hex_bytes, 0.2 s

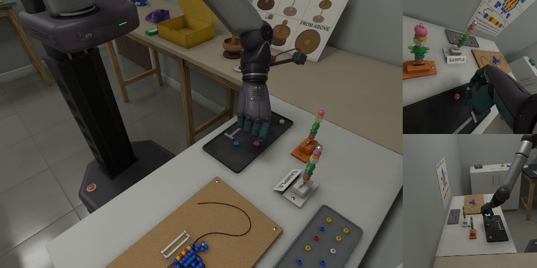R 126 422 442, -1 100 0, -7 0 -100, 1, tips 18 34 106, 19 56 109, 6 43 67, -10 40 59, -21 40 54. Camera 477, -3 68 73, 100 4 0

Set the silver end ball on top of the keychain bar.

90D8216CA803818640FFF8008008008008008008008007E980180B7E97FC80E7E7
